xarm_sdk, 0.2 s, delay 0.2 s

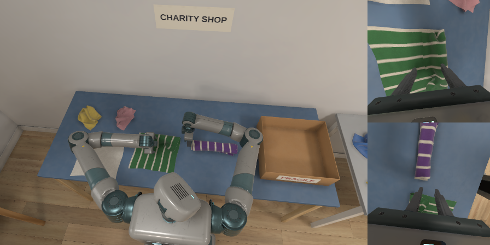R 560 -21 958, 0 0 -100, -100 0 0, 40. L 547 214 891, 38 0 -92, 92 0 38, 80. Base. Camera -100 -79 2245, 53 7 -85, 11 -99 -2
right.set_servo_cartesian([559.9, -20.8, 958.2, -179.7, 0.0, -89.9])
right.set_gripper_position(267)
left.set_servo_cartesian([547.2, 214.0, 891.2, 157.5, -0.1, 90.2])
left.set_gripper_position(533)
base.move(0.0, 0.0, 0.0)

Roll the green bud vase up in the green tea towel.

right.set_servo_cartesian([559.9, -20.7, 958.4, -179.7, 0.0, -89.9])
left.set_servo_cartesian([567.4, 214.1, 895.3, 173.0, -0.1, 90.1])
